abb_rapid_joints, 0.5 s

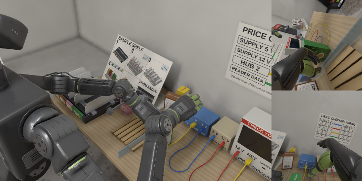R joints -13 61 23 130 -146 47 -119, 482 -370 262, 64 26 -73, 76 -35 54, 96, tips 15 -12 123, 21 106 124, 4 106 125, -13 107 122, -28 104 102. L joints 60 -8 -71 70 55 -54 -42, 480 -234 80, 44 -10 -89, 21 98 -1, 13, tips 15 -33 124, 23 -61 125, 6 -60 125, -10 -40 65, -21 -40 59. Torso joints 472. Base. Camera -190 -676 887, 63 49 -61, 62 -79 0
T_ROB_R: MoveAbsJ [-13.1,60.8,23.0,129.9,-145.6,46.5,-118.9], vmax, fine, tool0;
T_ROB_R: g_MoveTo 96.0;
T_ROB_R: Set_thumb [15.0,-12.0,123.1];
T_ROB_R: Set_index [21.1,105.7,124.2];
T_ROB_R: Set_middle [4.0,106.2,125.3];
T_ROB_R: Set_ring [-12.5,106.7,121.6];
T_ROB_R: Set_little [-28.2,104.4,102.2];
T_ROB_L: MoveAbsJ [59.6,-8.1,-70.8,69.7,55.1,-53.9,-42.2], vmax, fine, tool0;
T_ROB_L: g_MoveTo 12.5;
T_ROB_L: Set_thumb [15.1,-33.0,124.3];
T_ROB_L: Set_index [23.5,-60.6,125.3];
T_ROB_L: Set_middle [6.4,-60.4,125.0];
T_ROB_L: Set_ring [-9.5,-40.0,65.4];
T_ROB_L: Set_little [-21.4,-39.5,59.1];
Set_torso [471.8];
Set_base [0.0,0.0,0.0];

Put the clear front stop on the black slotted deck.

T_ROB_R: MoveAbsJ [-13.2,60.6,23.0,129.9,-145.7,46.4,-119.0], vmax, fine, tool0;
T_ROB_R: Set_thumb [14.9,-11.9,123.1];
T_ROB_R: Set_ring [-12.6,106.7,121.6];
T_ROB_L: MoveAbsJ [61.3,-7.7,-78.8,66.1,59.3,-46.3,-41.3], vmax, fine, tool0;
T_ROB_L: g_MoveTo 12.7;
T_ROB_L: Set_thumb [15.2,-32.7,124.3];
T_ROB_L: Set_index [23.6,-61.3,125.5];
T_ROB_L: Set_middle [6.4,-60.1,125.2];
T_ROB_L: Set_ring [-9.5,-40.0,65.6];
T_ROB_L: Set_little [-21.3,-39.5,59.1];
Set_torso [472.7];
